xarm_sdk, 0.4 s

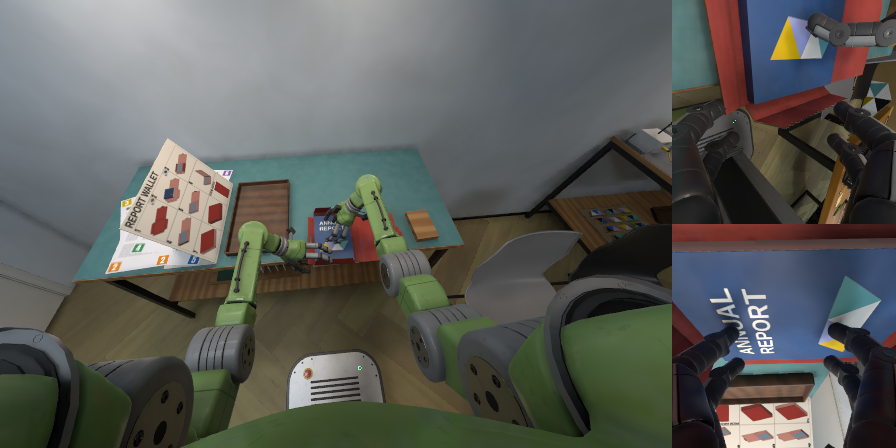R 595 -30 40, -1 50 -87, -100 0 1, 84, tips 18 -50 147, 18 50 147, -18 50 147, -18 -51 146. L 456 28 49, -2 -67 -74, -1 -74 67, 100, tips 19 55 147, 18 -61 146, -18 -55 147, -18 55 147. Base. Head -5 55. Camera 104 -6 781, 57 -5 -82, -9 -100 0
right.set_servo_cartesian([595.1, -30.4, 40.5, 179.2, 29.9, -90.6])
right.set_gripper_position(569)
right.move_thumb(17.9, -50.2, 146.6)
right.move_index(18.4, 50.2, 147.0)
right.move_middle(-18.4, 49.7, 146.7)
right.move_ring(-18.4, -50.5, 146.4)
left.set_servo_cartesian([456.4, 28.4, 48.8, 137.7, 0.4, -1.3])
left.set_gripper_position(675)
left.move_thumb(18.6, 55.0, 146.6)
left.move_index(18.4, -61.1, 145.7)
left.move_middle(-18.4, -54.9, 146.7)
left.move_ring(-18.4, 54.8, 146.9)
base.move(0.0, 0.0, 0.0)
head.move(-5.0, 55.0)

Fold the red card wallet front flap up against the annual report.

right.set_servo_cartesian([592.1, -30.6, 32.2, 180.0, 30.0, -90.1])
right.set_gripper_position(565)
right.move_thumb(17.8, -50.7, 146.7)
right.move_index(18.4, 49.5, 147.7)
right.move_middle(-18.4, 49.8, 146.6)
right.move_ring(-18.4, -50.6, 146.3)
left.set_servo_cartesian([457.3, 15.9, 57.6, 137.9, 0.3, -1.3])
left.set_gripper_position(587)
left.move_index(18.4, -48.6, 147.5)
left.move_middle(-18.4, -55.2, 146.7)
left.move_ring(-18.4, 55.1, 146.9)
base.move(0.1, 0.0, 0.0)
head.move(-5.1, 54.9)
